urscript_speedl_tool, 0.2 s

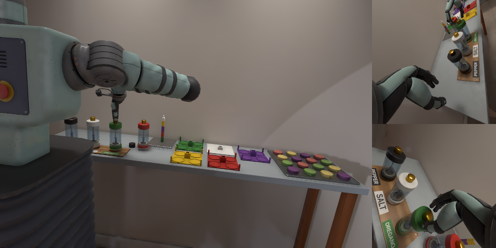R -307 231 937, 0 100 0, -32 0 95, 34, tips 13 16 105, 20 63 105, 5 62 105. L -677 197 963, 0 100 0, -72 0 -70, 33, tips 13 -17 104, 20 -62 105, 6 -62 105. Base. Camera 1244, 2 24 97, 100 -8 0

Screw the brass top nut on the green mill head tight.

speedl(in_tool([-0.056, -0.007, -0.054, 0.01, 0.00, -0.09]), a=5) # right
rq_move(148) # right
set_thumb([0.000, 0.000, 0.000]) # right
set_index([0.000, 0.000, 0.000]) # right
set_middle([0.000, 0.000, 0.000]) # right
speedl(in_tool([0.000, 0.000, 0.000, 0.00, 0.00, 0.00]), a=5) # left
rq_move(153) # left
set_thumb([0.000, 0.000, 0.000]) # left
set_index([0.000, 0.000, 0.000]) # left
set_middle([0.000, 0.000, 0.000]) # left
set_base([0.000, 0.000, 0.00])
